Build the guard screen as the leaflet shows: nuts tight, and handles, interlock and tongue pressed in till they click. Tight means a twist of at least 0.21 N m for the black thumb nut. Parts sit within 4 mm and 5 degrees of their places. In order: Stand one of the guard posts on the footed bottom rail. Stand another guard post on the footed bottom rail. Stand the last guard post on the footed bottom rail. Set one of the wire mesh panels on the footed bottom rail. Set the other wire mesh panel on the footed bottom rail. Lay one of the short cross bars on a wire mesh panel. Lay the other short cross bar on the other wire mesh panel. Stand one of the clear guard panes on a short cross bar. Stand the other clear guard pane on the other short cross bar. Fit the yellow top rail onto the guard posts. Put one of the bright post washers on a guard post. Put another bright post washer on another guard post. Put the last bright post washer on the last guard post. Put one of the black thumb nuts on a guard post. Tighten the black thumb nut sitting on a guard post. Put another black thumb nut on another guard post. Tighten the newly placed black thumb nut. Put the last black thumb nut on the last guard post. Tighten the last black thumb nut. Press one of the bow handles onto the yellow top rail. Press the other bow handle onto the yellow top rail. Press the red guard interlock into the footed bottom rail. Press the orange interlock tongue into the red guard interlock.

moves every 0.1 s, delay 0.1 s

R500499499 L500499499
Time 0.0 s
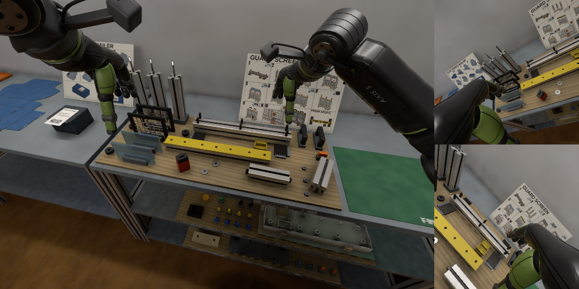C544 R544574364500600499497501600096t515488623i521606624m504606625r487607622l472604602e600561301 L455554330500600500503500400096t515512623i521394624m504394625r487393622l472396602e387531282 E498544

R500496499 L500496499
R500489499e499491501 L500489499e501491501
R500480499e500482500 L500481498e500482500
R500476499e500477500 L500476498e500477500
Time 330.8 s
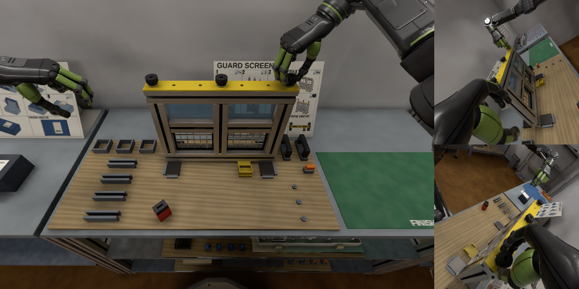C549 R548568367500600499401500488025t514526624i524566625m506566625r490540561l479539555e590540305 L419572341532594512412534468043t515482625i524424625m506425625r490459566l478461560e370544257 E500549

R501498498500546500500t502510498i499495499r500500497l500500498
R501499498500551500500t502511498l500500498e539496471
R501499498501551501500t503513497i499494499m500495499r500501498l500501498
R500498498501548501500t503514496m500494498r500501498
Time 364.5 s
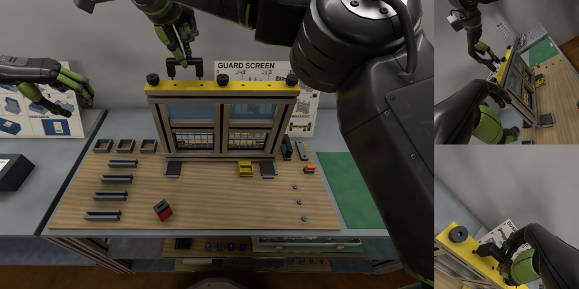C549 R481557367530596500501500600013t514534624i523561625m506562625r490542556l478541551e534520304 L420572341532594512412534468043t515482625i524424625m506425625r490459566l478461560e371544258 E500549

hold
hold
R501503498502501500500
R502507498503501500500
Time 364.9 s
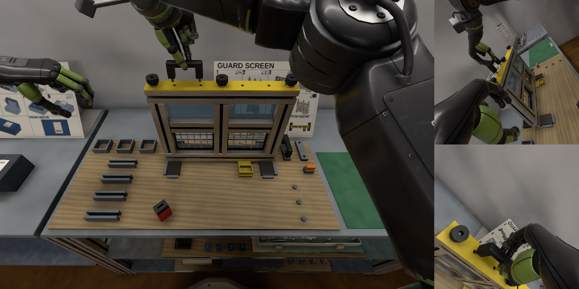C549 R480558367529596501501499600013t514534624i523561625m506562625r490542556l478541551e534521305 L420572341532594512412534468043t515482625i523424625m506425625r490459566l478461560e370544258 E500549

R503506498
hold
hold
hold
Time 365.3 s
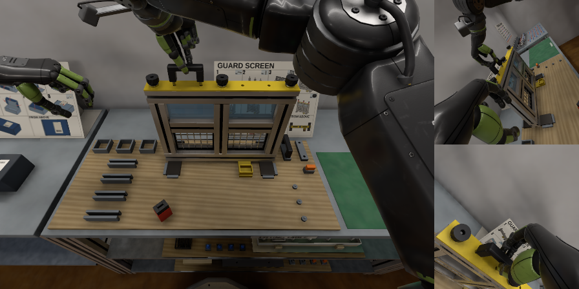C549 R481559367530595502502497600013t514534624i523561625m506562625r490542556l478541551e535522306 L420572341531594512412534468043t515482625i523424625m506425625r490459566l478461560e370544258 E500549

hold
hold
R502498499
hold
hold
R502499498
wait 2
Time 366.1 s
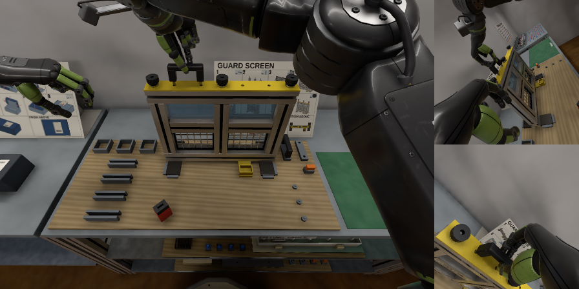C549 R481559367530595502502497600013t514534624i523561625m506562625r490542556l478541551e535521306 L420572341532594512412534468043t515482625i523424625m506425625r490459566l478461560e370544258 E500549

R502501499
R502503499
R501504499
R501503498
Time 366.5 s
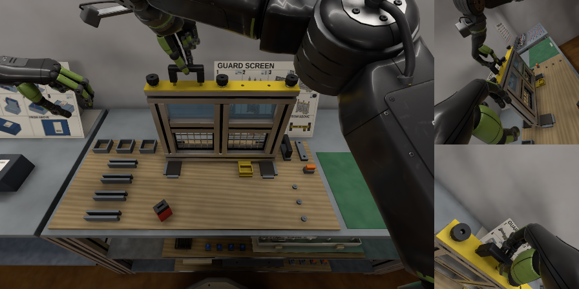C549 R481560367530595502502497600013t514534624i523561625m506562625r490542556l478541551e536522306 L420572341532594512412534468043t515482625i524424625m506425625r490459566l478461560e370544258 E500549

Rt501514496i498490497m500493497r500501499l500501500
hold
hold
R501500499t502525490i498486495m500489495r500500501
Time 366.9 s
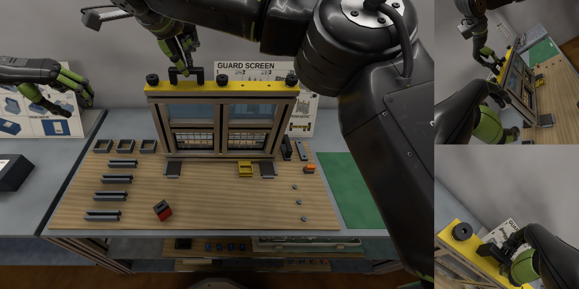C549 R481561367530595502502497600013t514533624i523561625m506561625r490543556l478542551e536522306 L420572341532594512412534468043t515482625i524424625m506425625r490459566l478461560e370544258 E500549

R502502499499500500500t504535483i498481492m499485492
R502503499t504536482m499484492
R501504498i497480491r500500499
R501506498m499483492
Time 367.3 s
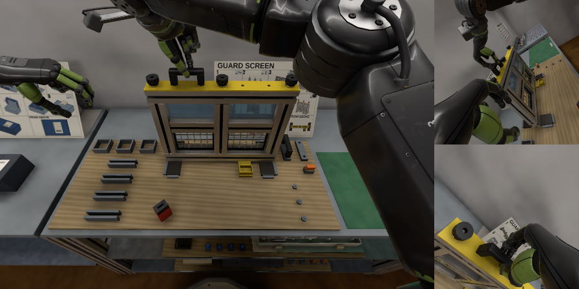C549 R481562367530595501502498600012t514534624i524561625m506561624r490543557l478542551e536523306 L420572341532594512412534468043t515482625i524424625m506425625r490459566l478461560e370544258 E500549

R501508498
R502512498
R502514499
R502516499t507536482i499481492e499512504
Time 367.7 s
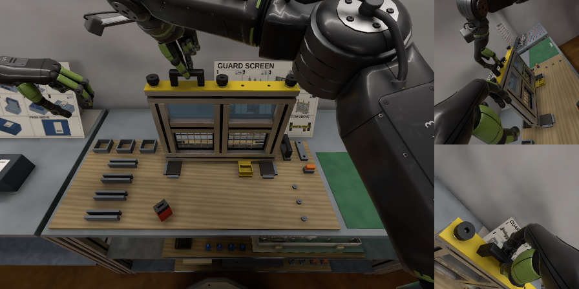C549 R481564368530596503502497600011t513535623i522561625m506561624r490543556l478542551e536524307 L420572341532594512412534468043t515482625i524424625m506425625r490459566l478461560e370544258 E500549

R502517499e500515505
hold
hold
hold
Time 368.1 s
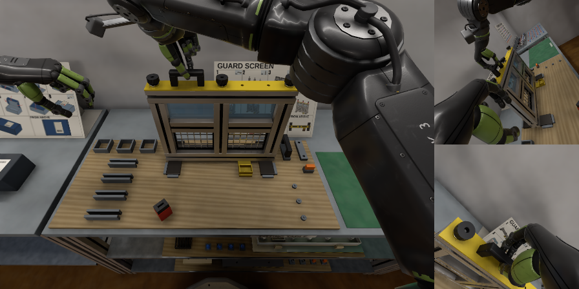C548 R481564369529596503502496600011t514535624i525560625m506561624r490543556l478542551e535526309 L420572342531594512412534468043t515482625i524424625m506425625r490459566l478461560e370544260 E500549

R501509498
R502502498t505528488i497486495m499487495
R502502499t501510497i499495498m500495498
R501502498t499499500i500501500m500501500
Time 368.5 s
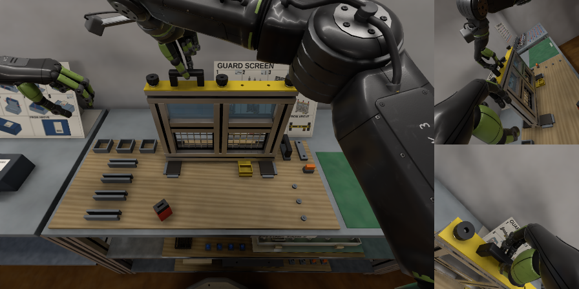C549 R481563368530595502502498600012t514534624i525561625m506561624r490543556l478542551e535525308 L419572341532594512412534468043t515482625i523424625m506425625r490459566l478461560e370543258 E500549

Rt499497500i500503500m500503500
Rt500496500i500505500m500505500
Rt501488500i500511500m500512500r500500503l501498502
Rt501490500i499510500r500499504l500499503
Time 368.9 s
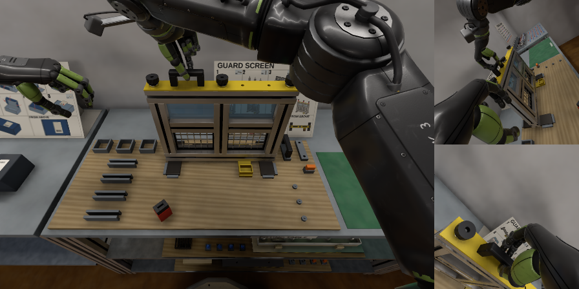C549 R481564367530595501502498600018t513531624i525564625m506565624r490543556l478542551e536526308 L420572341532594512412534468043t515482625i524424625m506425625r490459566l478461560e370543258 E500549

Ri499505500m500504500r500498507l501498505
Rm500499500r500499504
Rm500498501r499501503l500500502
Rr500500502l500500502
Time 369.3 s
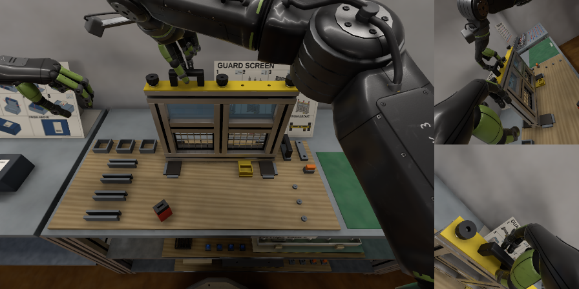C549 R481564367530595501502498600036t514521624i524572625m506572624r490541562l479539556e536526308 L420572341532594512412534468043t515482625i524424625m506425625r490459566l478461560e370544258 E500549

R501496499r500500502
R501492499l500500502
R503481496500498500500r500500502
R509472493500495500500i500501501r500499502l501499502
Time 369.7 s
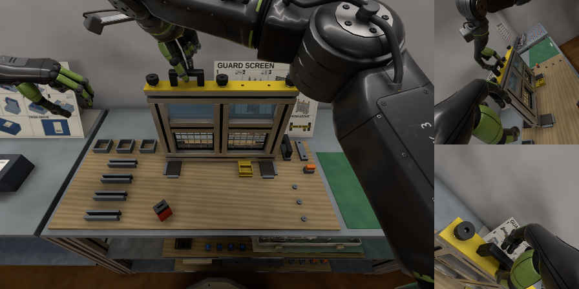C549 R481563367530595501502498600036t514521624i524572625m506572625r490541564l478540558e535525307 L420572341532594512412534468043t515482625i524424625m506425625r490459566l478461560e370544258 E500549

R526474488500491500500t501506500i499498500m500496499r500499501l501499501
R542483484500488500500t501502501m500498500
R552491484500486500500t501508499i499495499m500495499r500500499l500500499e566494501
R554496487500485500500t500499500i500501500m500501500r500499500l500501500
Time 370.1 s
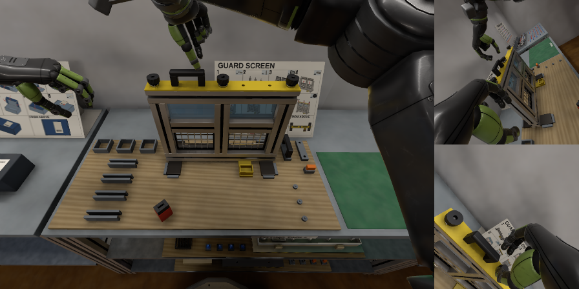C549 R493553362529595506487498599031t515524624i523570625m506570625r490540566l479539559e558519308 L420572341532594512412534468043t515482625i524424625m506425625r490459566l478461560e371544258 E500549

R554499491499486500500i501501500r500500501l500500501
R553500495499486500500i501501501r500500501l500500501
R553501499499485500500
R554501502499485500500e552513483
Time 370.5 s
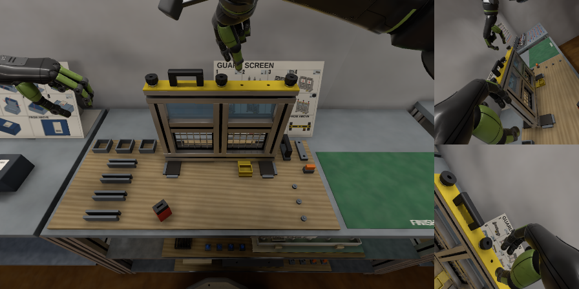C549 R513552360528595511468498595032t515524624i524571625m506570625r490540566l479539560e578522305 L419572341532594512412534468043t515482625i523424625m506425625r490459566l478461560e370544258 E500549

R554501505499486500500
R554502507500486500500
R553505509500486500500
R552507510500485500500
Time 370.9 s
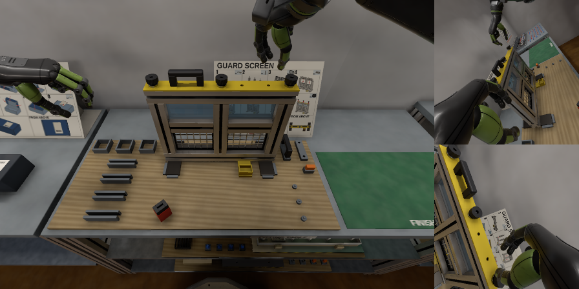C549 R538554363524595517446499584032t515523624i524570626m506570625r490540566l479539560e604532295 L419572341532594512412534468043t515482625i524424625m506425625r490459566l478461560e370544258 E500549

R551510511500485500500
R550512512500486499500e521516484
R548518513500486499500e517516486
R544523513500485500500e513517489
